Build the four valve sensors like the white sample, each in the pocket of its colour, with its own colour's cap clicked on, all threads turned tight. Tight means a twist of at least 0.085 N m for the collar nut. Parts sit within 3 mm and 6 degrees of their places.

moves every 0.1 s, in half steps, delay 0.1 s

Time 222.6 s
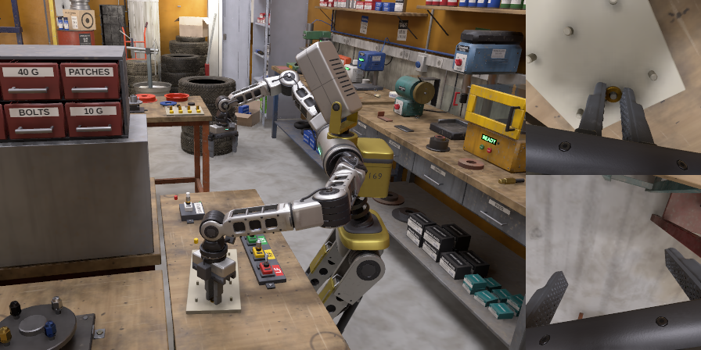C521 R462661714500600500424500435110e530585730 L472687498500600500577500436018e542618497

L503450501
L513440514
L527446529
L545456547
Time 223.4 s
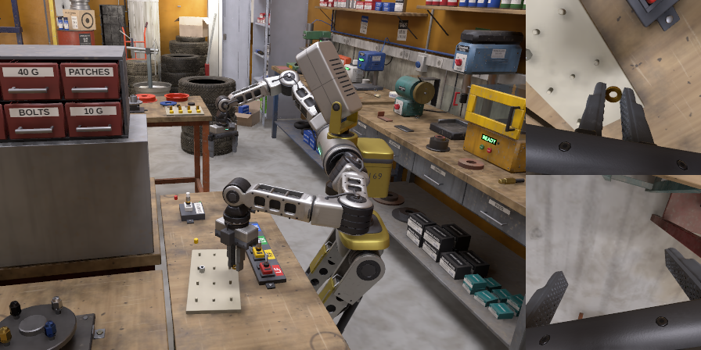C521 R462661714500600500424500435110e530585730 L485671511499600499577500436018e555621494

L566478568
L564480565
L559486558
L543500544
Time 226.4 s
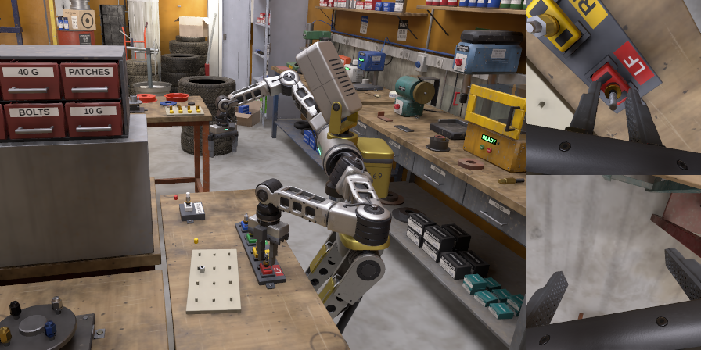C521 R462661714500600500424500435110e530585730 L506679533500600499577500436029e567627493

L489434501500496500500
L462460498500486500500
L434490496500476500500
L412512497500468500500e430460511
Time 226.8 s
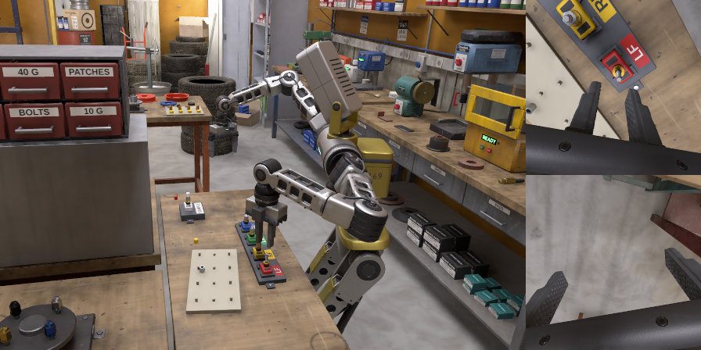C521 R462661714500600500424500435110e530585730 L503664533500600499580500441029e562623493

L401526496500464500500e422456517
L396530496500462500500e418460524
L396532496500462500500e419468530
L401534496501464502500e420474536
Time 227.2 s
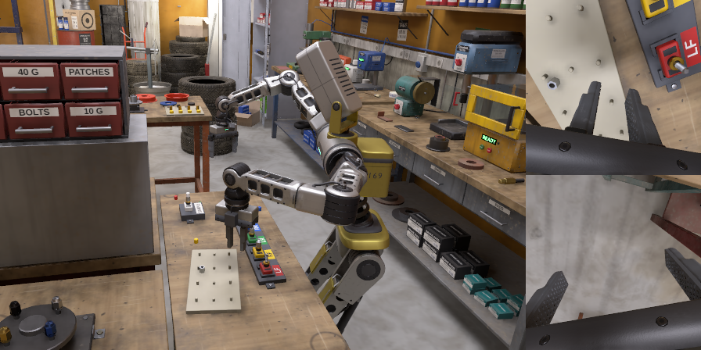C521 R462661714500600500424500435110e530585730 L482668532501600500593499464029e544615497

L407534496499466503500e427484537
L432536497499476503500
L460534499499486503500
L483520497
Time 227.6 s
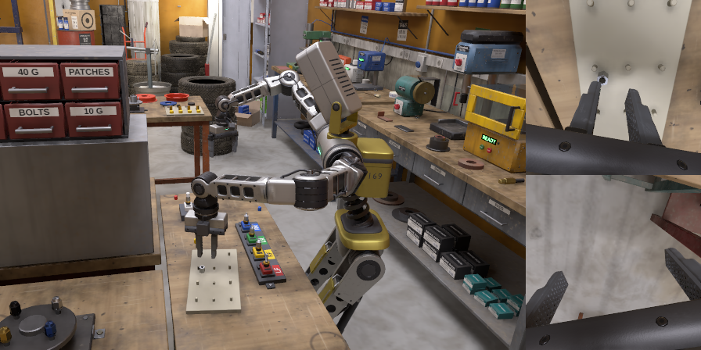C521 R462661714500600500424500435110e530585730 L463676531501600500599499487029e529611505

L495506498500498500500
hold
hold
L500510500
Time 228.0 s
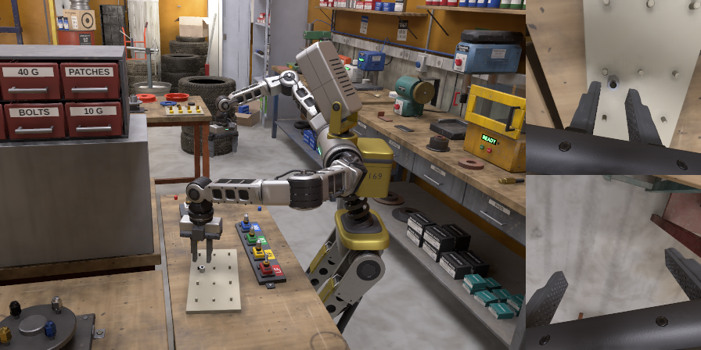C521 R462661714500600500424500435110e530585730 L460678531501600500599499490029e526612506

L500520500
L500522500500498500500
L500518500
L500516500
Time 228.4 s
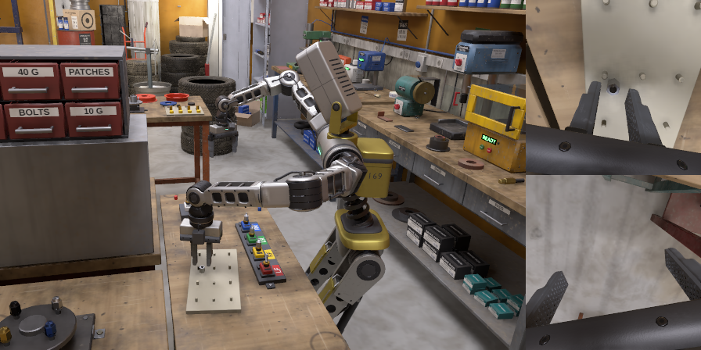C521 R462661714500600500424500435110e530585730 L460682531501600500600499490029e526613506

L502514499
L502510499
L500504500
hold
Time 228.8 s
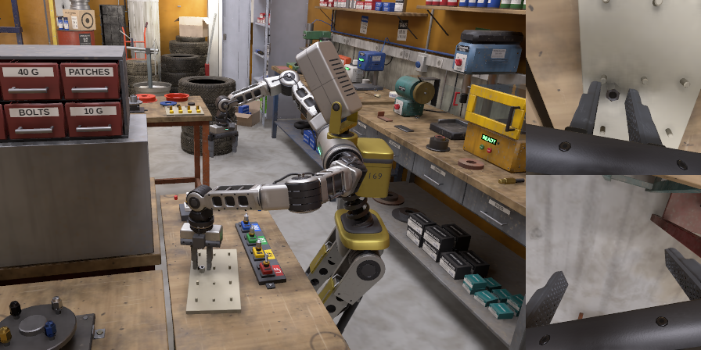C521 R462661714500600500424500435110e530585730 L460685531500600500600500491029e526614506

L500500500500500500471
hold
hold
hold
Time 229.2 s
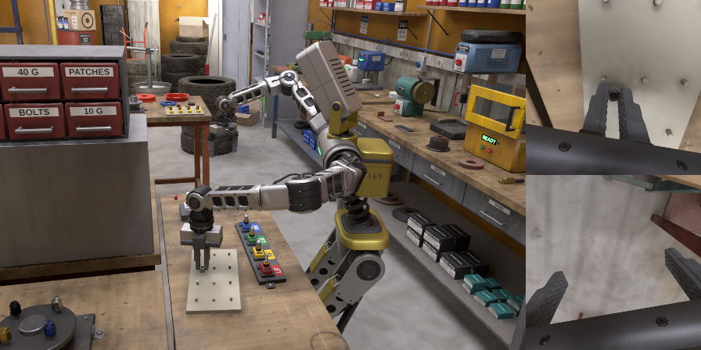C521 R462661714500600500424500435110e530585730 L460685531500600500600500491013e526614506

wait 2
L498474501
L502450499
L518442500500492500500
L536448501500484500500
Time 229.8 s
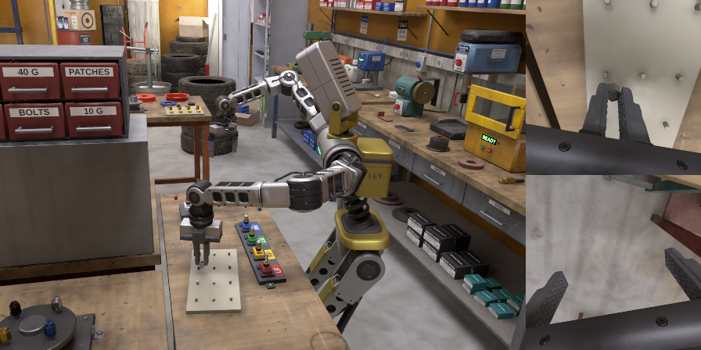C521 R462661714500600500424500435110e530585730 L460679531500600500600500491013e527612506

L554458501500474500500
L567470501500468500500
L572478503499466498500
L572480503501466497500
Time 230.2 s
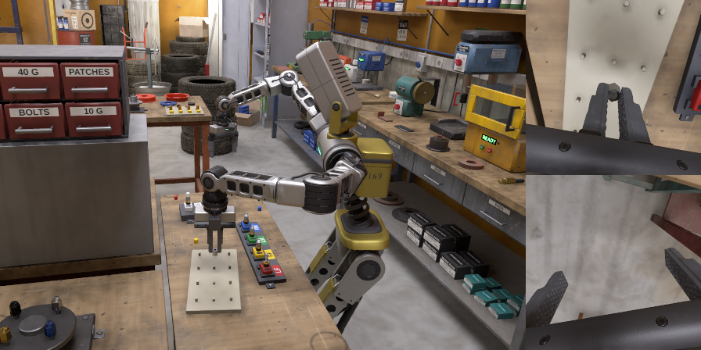C521 R462661714500600500424500435110e530585730 L470670531500600500600500506013e537612500

L572480501502466499500
L572482501500468500500
L572482503499468498500
L572482503501466497500
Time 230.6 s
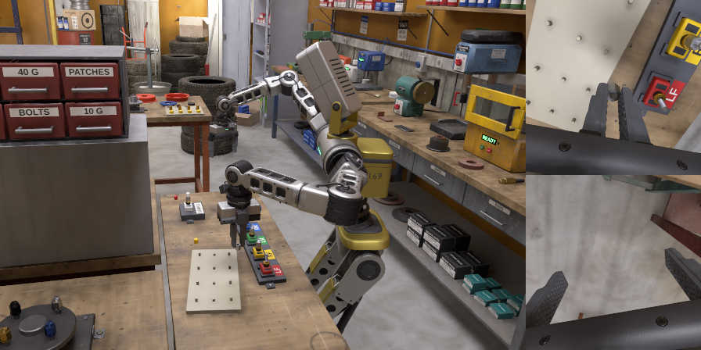C521 R462661714500600500424500435110e530585730 L488665532499600500594501534013e550617495

L568486503501468497500
L561492502499472498500
L545502501499480498500
L527512501500480500500
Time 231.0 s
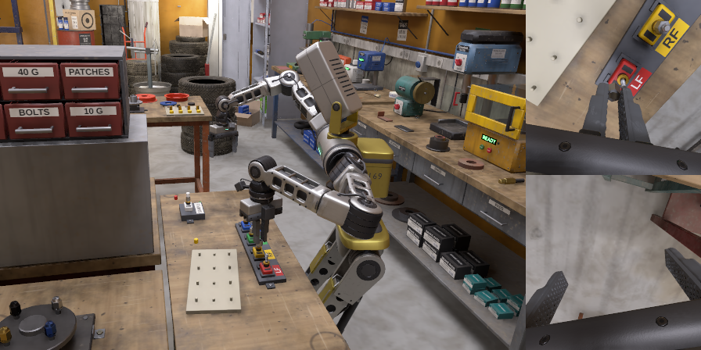C521 R462661714500600500424500435110e530585730 L501662532500600500584500554013e561623494

L513510500500450500500
L503504501502416499500
L500500500502400499500
L500500500499398498500
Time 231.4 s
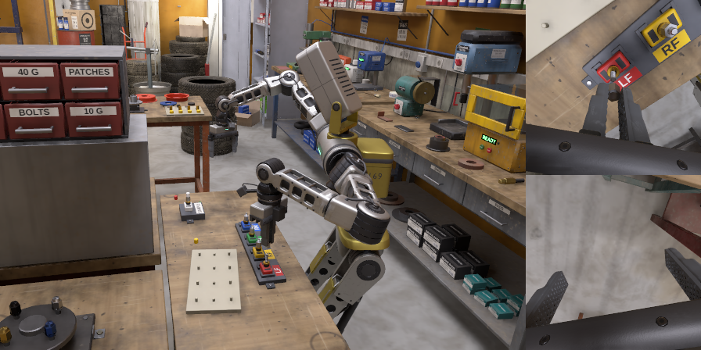C521 R462661714500600500424500435110e530585730 L506664533500600500563500577013e565625493

L500500500500398500500
Re501500502 L500500500500396500500e498506501
L500500500500396500500
L498500501500398500500
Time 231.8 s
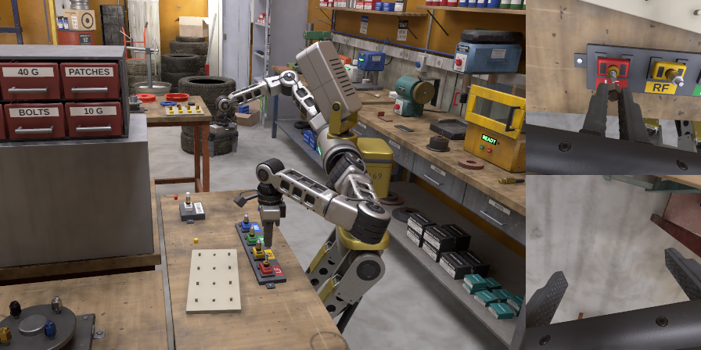C521 R462661714500600500424500435110e530585730 L506664533500600501481500598013e565626493

L500502500499398498500
L500500500499396498500
L500500500500396500500
L500498500500398500500
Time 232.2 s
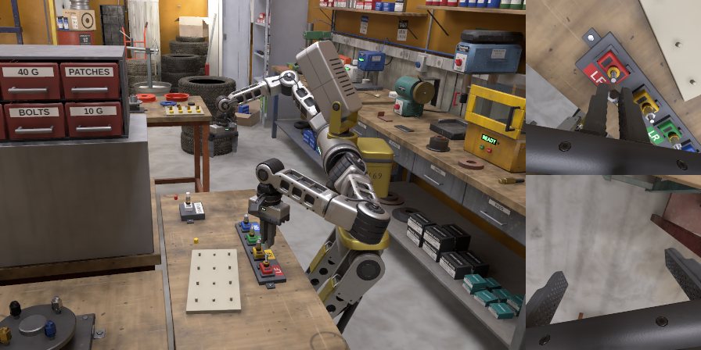C521 R462661714500600500424500435110e530585730 L506664533500600500417500555013e565626493

L500500500500398500500
L500500500500404500500
L500500500500440500500
hold
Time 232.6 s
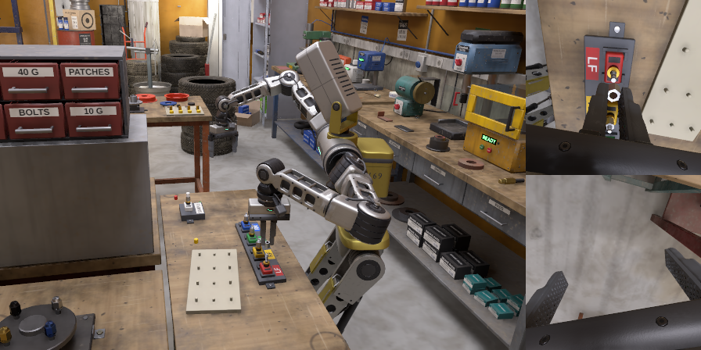C521 R462661714500600500424500435110e530585730 L506664533499600500402500483013e565625493

L500500500500496500500
hold
hold
L500508500
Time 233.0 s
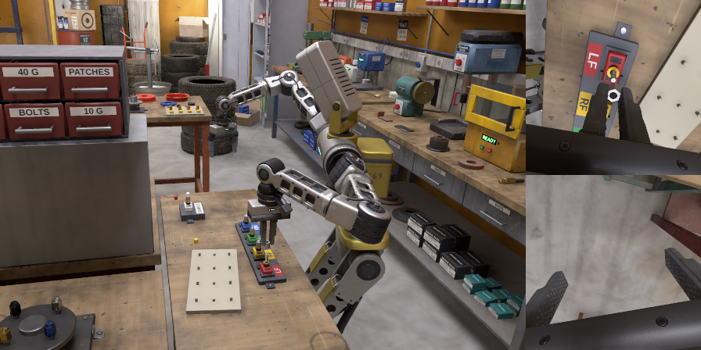C521 R462661714500600500424500435110e530585730 L506664533499600500404499473013e565625493

L500518500
L502520499
L501520497
L499520498
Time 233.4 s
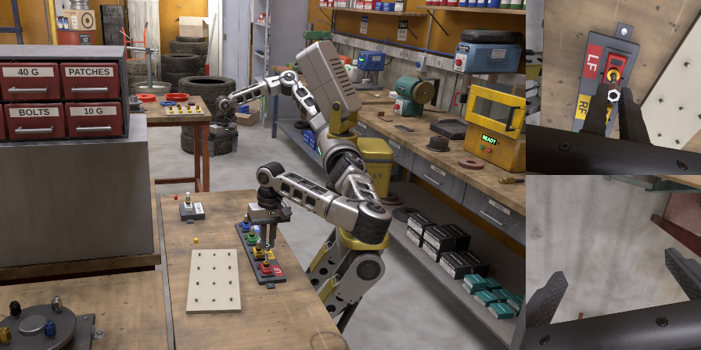C521 R462661714500600500424500435110e530585730 L506666533499600500404500473013e566626493

L498520501
L500520500
L500522500
L500522500
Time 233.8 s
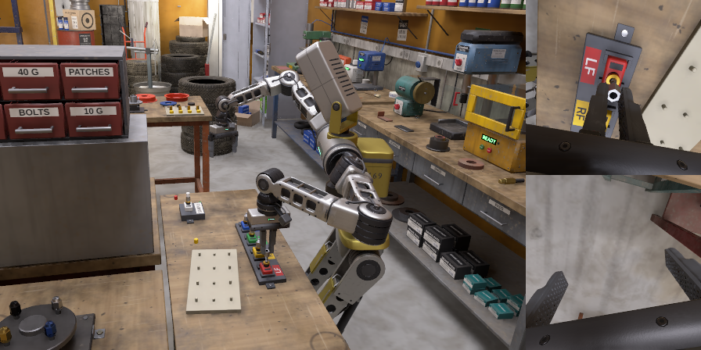C521 R462661714500600500424500435110e530585730 L506671532500600500404500473013e567626493

L500520500
L502512499
L500504500
hold
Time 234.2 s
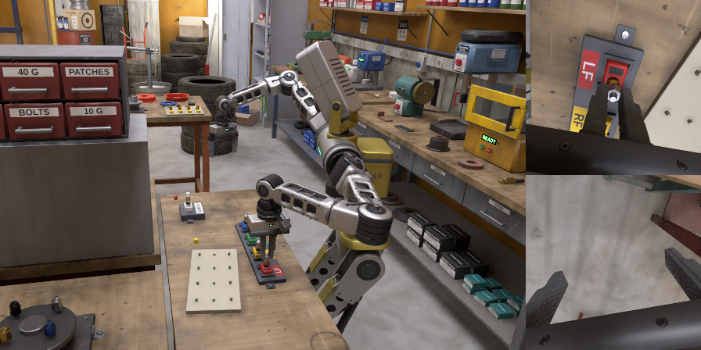C521 R462661714500600500424500435110e530585730 L506675532499600500404499473013e567627493

hold
L500502500499546498500
L500502500499592498500
L502502499502608499500
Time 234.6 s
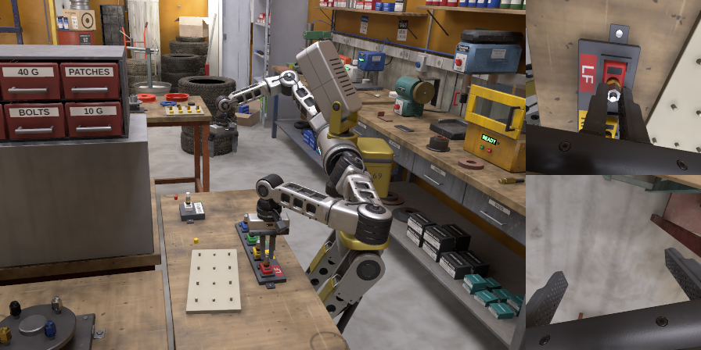C521 R462661714500600500424500435110e530585730 L506675532500600500400500497013e567626493

L502502499502608499500
L502502499500608500500
L502502499500610500500
L502502499500610500500e499504503
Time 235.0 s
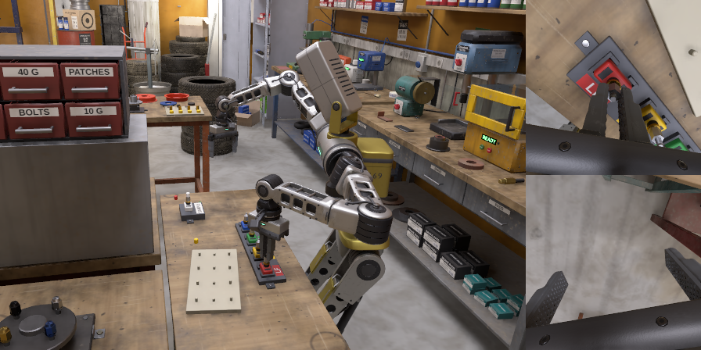C521 R462661715500600500424500435110e530585730 L506675532500600501430499571013e567626493

L502502499499608498500
L502502499499608498500
L502502499500610500500
L502502499500610500500
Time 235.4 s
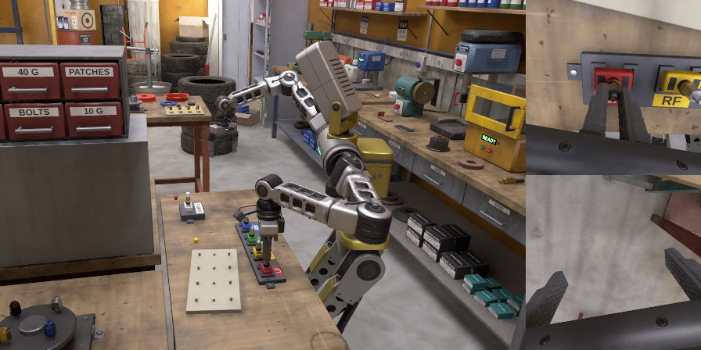C521 R462661715500600500424500435110e530585730 L506675532500600500505500600013e567626493

L502502499500608500500
Re498500501 L502502499500608500500e498506501
L502502499500608500500
L502502499499610498500
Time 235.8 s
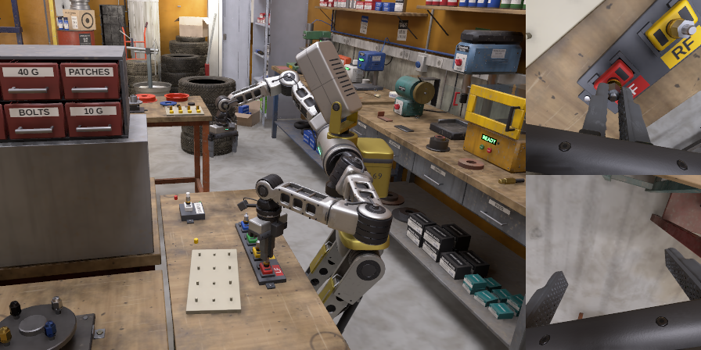C521 R462661715500600500424500435110e530585730 L506675532500600500577500564013e567626493

L502502499499610498500
L502502499500608500500
L501502497500608500500
L501502497500608500500
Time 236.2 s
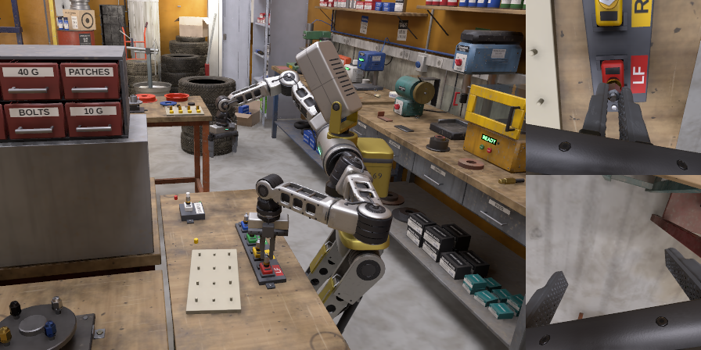C521 R462661715500600500424500435110e530585730 L506675532500600500600500497013e567626493

L499502498500608500500
L500502500500608500500e499504503
L500502500500608500500
L500502500500608500500
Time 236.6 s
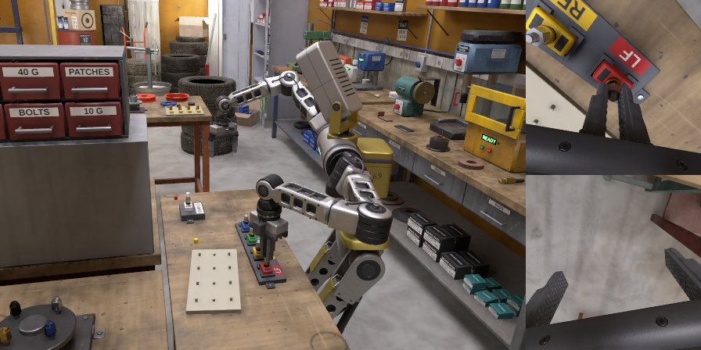C521 R462661714500600500424500435110e530585730 L506675532500600500557500418013e567626493

L500500500500608500500
L500500500500608500500
L500500500500602500500
L500500500500564500500
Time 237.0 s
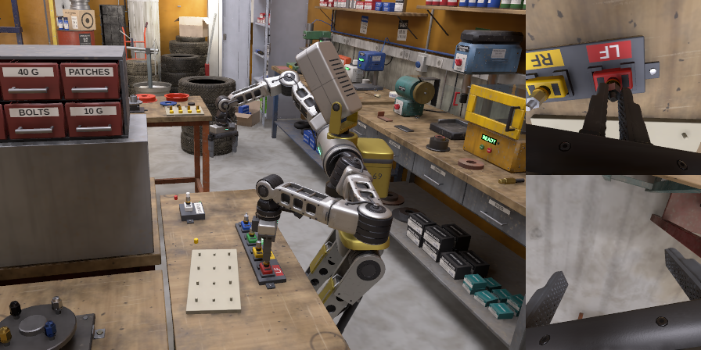C521 R462661714500600500424500435110e530585730 L506676532500600500489500401013e567626493

L500500500500522500500
hold
hold
L500500500500500500511
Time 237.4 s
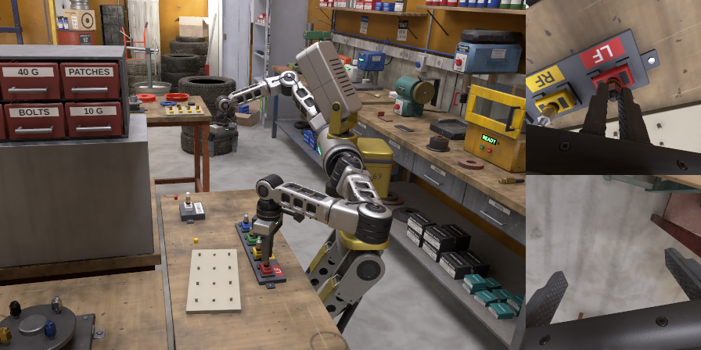C521 R462661714500600500424500435110e530585730 L506676532500600500461500408013e567626493

hold
hold
hold
L500506500500490500500
L500514500500474500500
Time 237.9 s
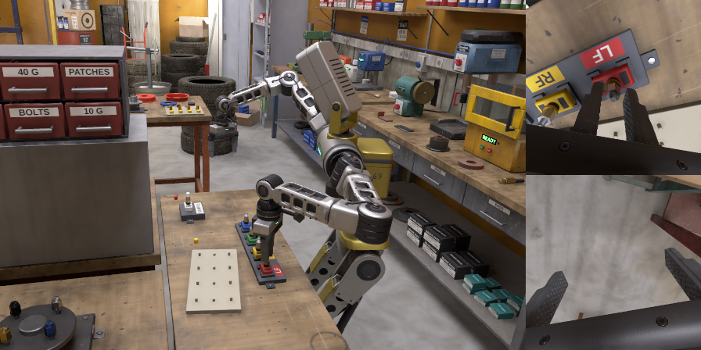C521 R462661714500600500424500435110e530585730 L506676532500600500461500408024e567626493

L500514500500450500500
L500506500500422500500
L500500500500404500500
L500500500500398500500
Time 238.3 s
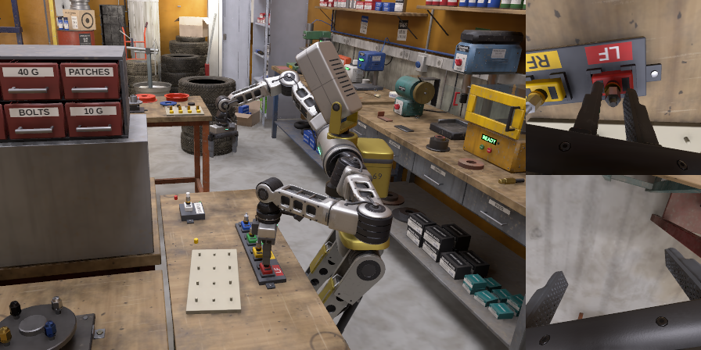C521 R462661714500600500424500435110e530585730 L506678532500600500498500400024e567626493

L500500500500398500500
L500500500500398500500
L500500500500398500500
L500500500500398500500
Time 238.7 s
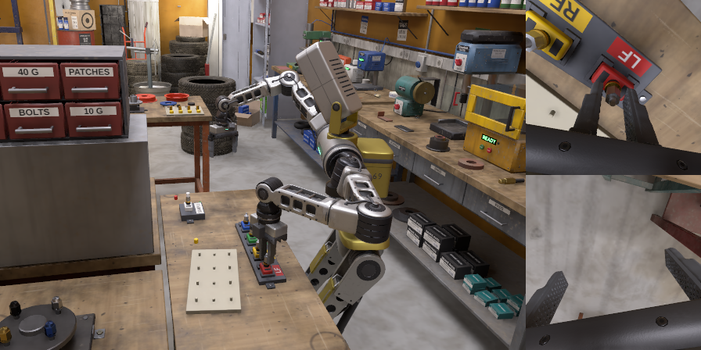C521 R462661714500600500424500435110e530585730 L506678532500600499569500428024e567625493

L500500500500398500500
L500500500500398500500e499504503
L500500500500398500500
L500500500500398500500
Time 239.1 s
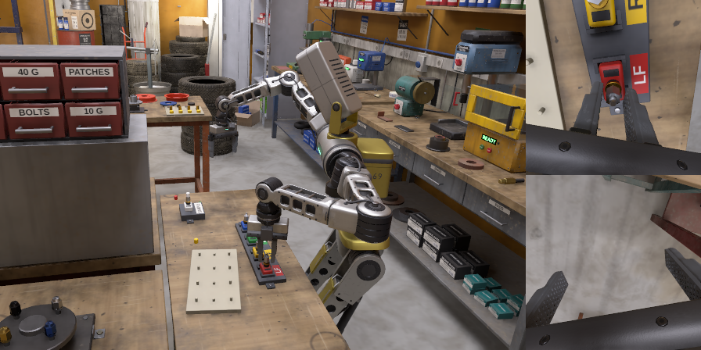C521 R462661714500600500424500435110e530585730 L506678532500600499599500487024e567625493

L500500500500396500500
L500500500500396500500
L500500500500398500500
L500500500500398500500
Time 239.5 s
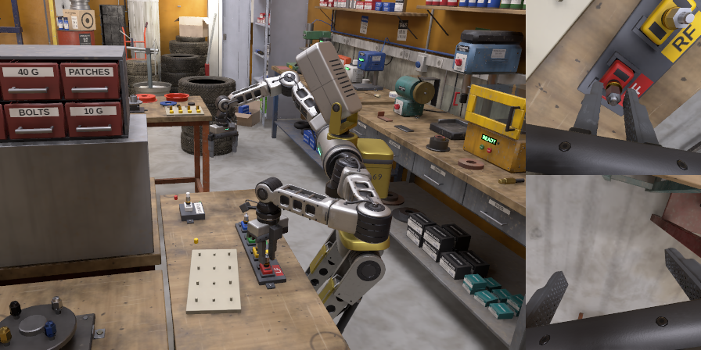C521 R462661714500600500424500435110e530585730 L506678532500600500572500569024e567625493

L500500500500398500500
Re498500501 L500500500500398500500e500508500
L500500500500398500500
L498500501500398500500
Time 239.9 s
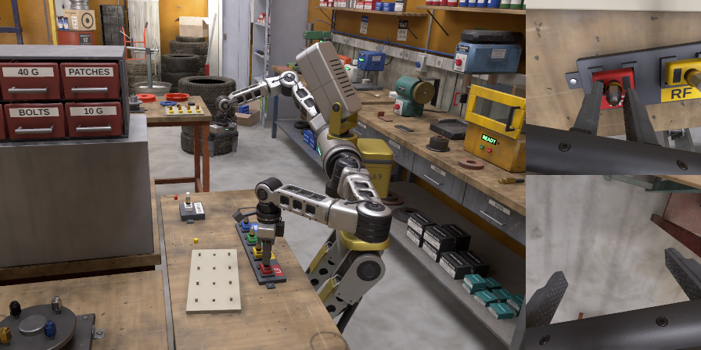C521 R462661714500600500424500435110e530585730 L506678532501600500503500600024e567625493

L501502502500398500500
L500500500500398500500
L500500500500396500500
L500500500500396500500
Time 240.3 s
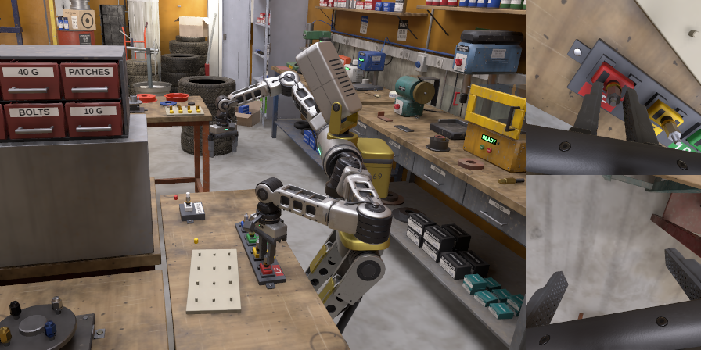C521 R462661714500600500424500435110e530585730 L506678532500600500432500573024e567625493

L500500500500398500500
L500500500500398500500
L500500500500422500500
L500500500500462500500
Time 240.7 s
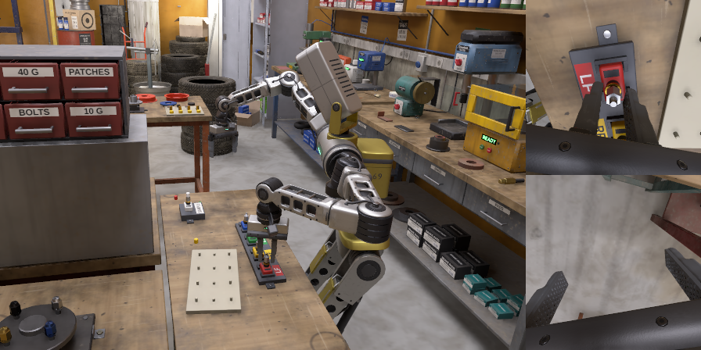C521 R462661714500600500424500435110e530585730 L506678532499600500400499504024e567625493

hold
hold
L500500500500502500476
hold
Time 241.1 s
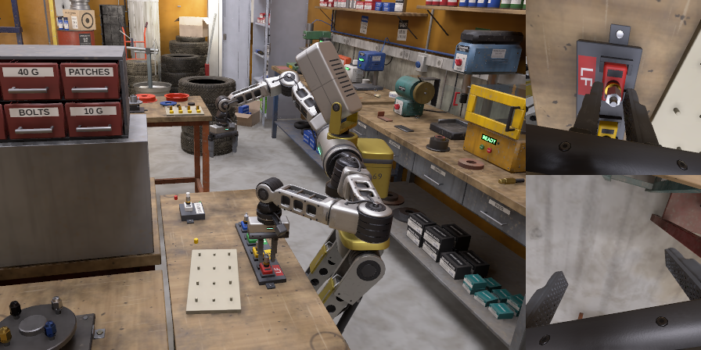C521 R462661714500600500424500435110e530585730 L506678532499600500401499487024e567625493

hold
hold
L500500500500508500500
L500500500500524500500
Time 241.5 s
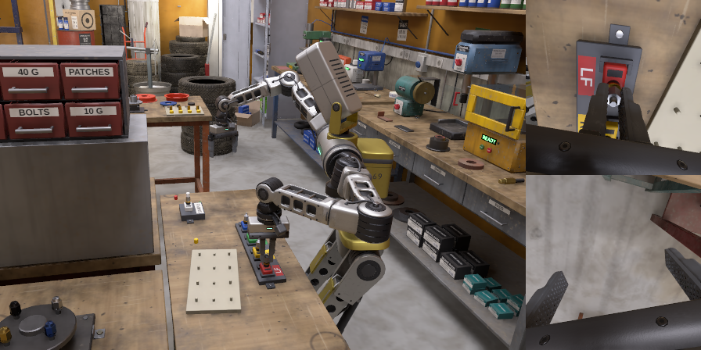C521 R462661714500600500424500435110e530585730 L506678532499600500401499488013e567625493

L500502500500550500500
Re501500502 L500502500500578500500e498506501
L500502500500596500500
L500502500500602500500
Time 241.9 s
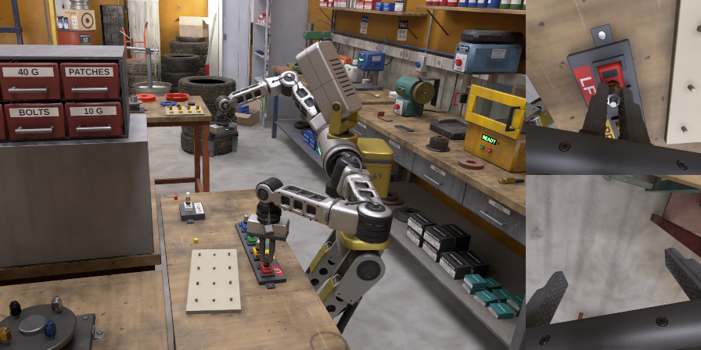C521 R462661715500600500424500435110e530585730 L506678532499600500406499533013e567625493

L502502499500602500500
L502502499500602500500
L502502499500602500500
L502502499499602498500
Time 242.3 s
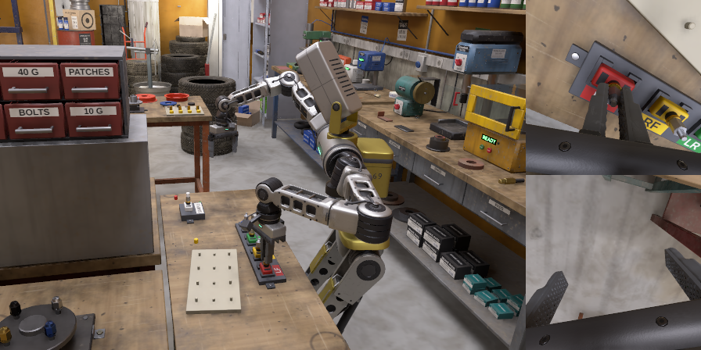C521 R462661715500600500424500435110e530586730 L506678532500600500457500590013e567625493

L502500499499602498500
L502500499500604500500
L500500500500604500500e501504502
L500500500500602500500
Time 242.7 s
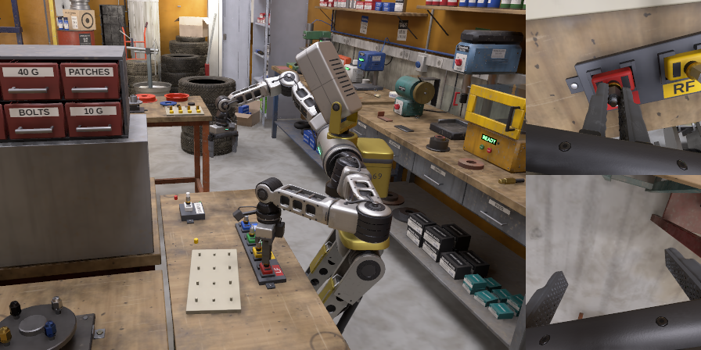C521 R462661714500600500424500435110e530586730 L506678532500600500524500597013e567625493

L500500500500602500500
L500500500500602500500
L500500500500602500500
L500500500500602500500
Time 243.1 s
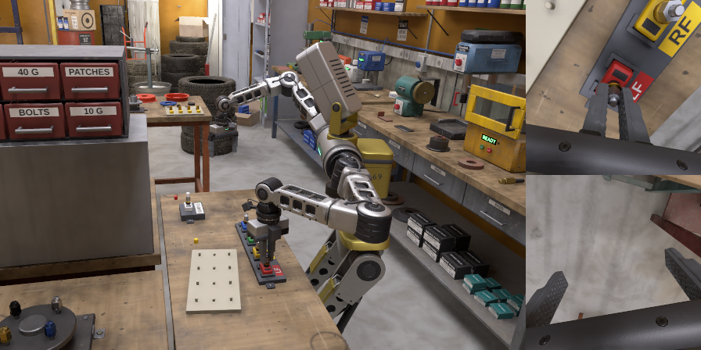C521 R462661714500600500424500435110e530586730 L506678532500600500590500544013e567625493

L500500500500604500500
L500500500500604500500
Re498500501 L500500500500602500500e500506500
L500500500500602500500
